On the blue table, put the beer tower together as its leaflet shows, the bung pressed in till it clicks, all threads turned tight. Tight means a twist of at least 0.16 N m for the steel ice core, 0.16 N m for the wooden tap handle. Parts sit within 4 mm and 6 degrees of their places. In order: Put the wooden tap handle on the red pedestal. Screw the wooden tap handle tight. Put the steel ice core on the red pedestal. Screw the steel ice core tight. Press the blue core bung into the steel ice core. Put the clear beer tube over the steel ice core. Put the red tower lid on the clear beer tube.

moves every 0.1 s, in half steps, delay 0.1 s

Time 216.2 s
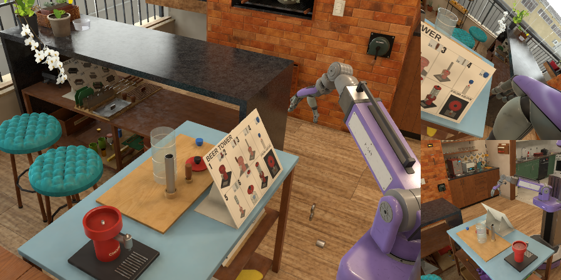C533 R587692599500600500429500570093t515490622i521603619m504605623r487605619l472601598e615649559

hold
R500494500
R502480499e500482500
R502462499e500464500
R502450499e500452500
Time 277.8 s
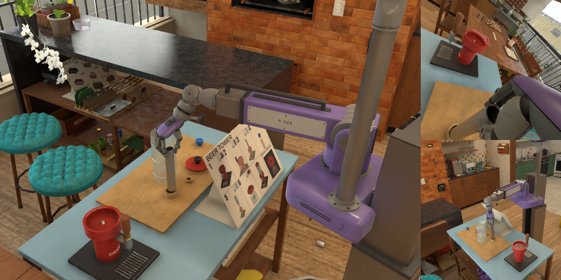C533 R462714568500600500412500452026t515526622i522567623m504568623r487561619l472563608e508665575

R503474501
R503490501
hold
hold
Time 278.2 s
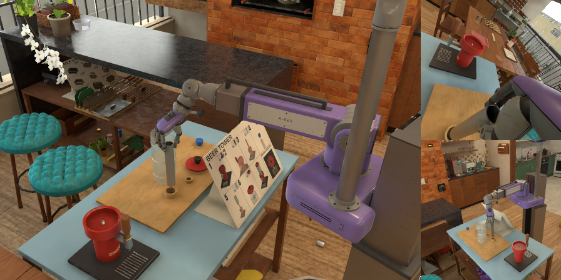C533 R462710568500600500412500452026t515526622i522566623m504568623r487561619l472563608e507661575

R494476494500494500500
R483456484500490500500
R468442468500484500500
R453438451500480500500
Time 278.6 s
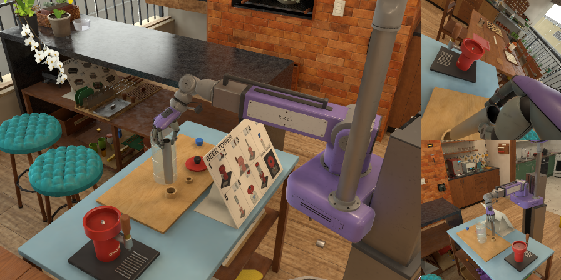C533 R459704566500600500415500447026t515526622i522566623m504568623r487561619l472563608e505657574

R444440440500478500500
R443446434498478501500
R444450429498478501500
R445456426498478501500
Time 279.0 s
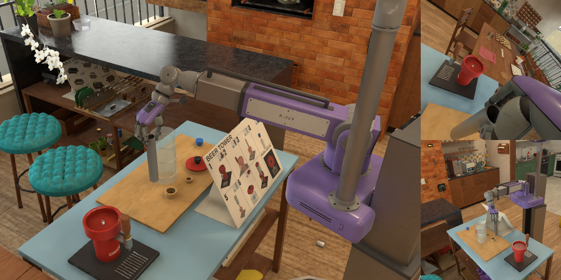C533 R447692552501600500425501434026t514526622i522566623m504568623r487561619l472563608e491646567

R447458422498478501500t503521493
R448462419498478501500
R451464417498478501500
R452466414498478501500
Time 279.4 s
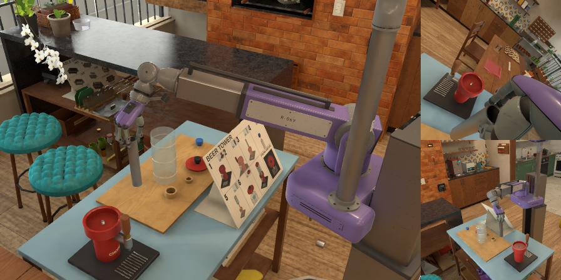C533 R434684535501600500437501422026t515526622i522566623m504568623r487561619l472563608e475639556

R455468412498478501500
R459472410500478500500
R462476408501480502500
R464480407499478503500
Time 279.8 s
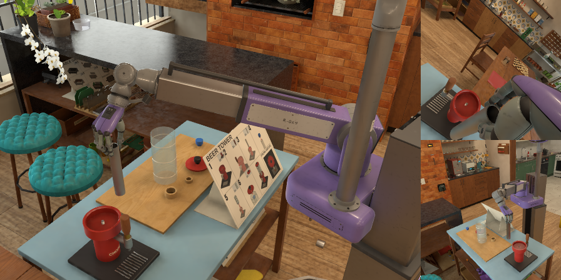C533 R424678515501600501451501413026t515526622i522566623m504568623r487561619l472563608e461633541

R467490408498478501500
R473500414498480501500
R482512436498486501500
R491520463498490501500
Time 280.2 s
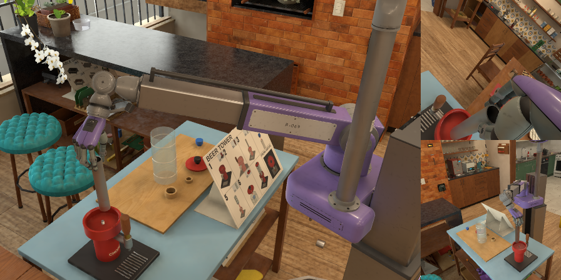C533 R417678496501600501465501406026t515526622i522566623m504568623r487561619l472563608e449632525

R498514485498494501500
hold
hold
R503498501
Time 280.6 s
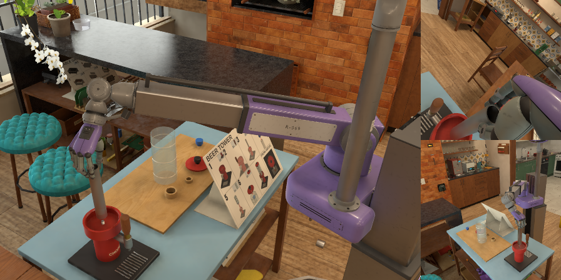C533 R416680493500600500469500405026t515526622i522566623m504568623r487561619l472563608e446634521

R503502501
R501504502
R501506502
R501506502
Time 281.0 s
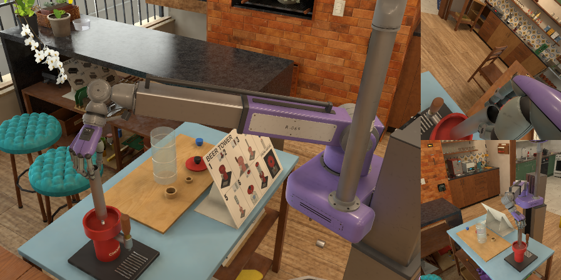C533 R416682493500600500469500405026t515526622i522566623m504568623r487561619l472563608e446635521

R503506501
R503506501
R503506501
R503506501
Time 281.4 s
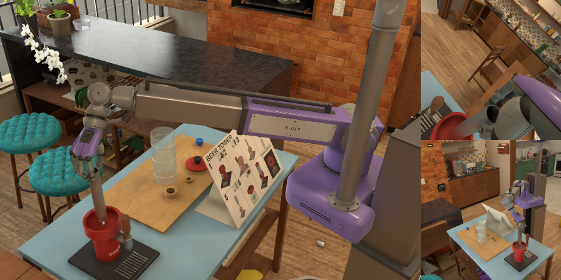C533 R416684493500600500469500405026t515526622i522566623m504568623r487561619l472563608e446637521

R503506501t503520493i498486496
R503506501
R503506501
R503504501
